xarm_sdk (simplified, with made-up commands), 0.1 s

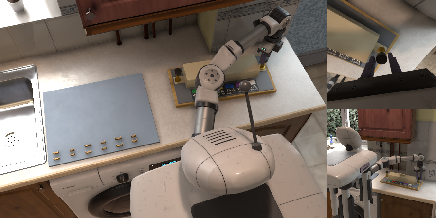R 708 -473 94, -2 0 -100, 56 -83 -1, 35. Base. Camera -58 200 1252, 49 -14 -86, -30 -95 -1
arm.set_servo_cartesian([707.6, -472.6, 94.4, -179.7, 0.8, 34.3])
arm.set_gripper_position(274)
base.move(0.0, 0.0, 0.0)

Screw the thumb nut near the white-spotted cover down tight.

arm.set_servo_cartesian([707.7, -472.6, 94.4, -179.7, 0.9, 60.2])
base.move(0.1, 0.0, 0.0)
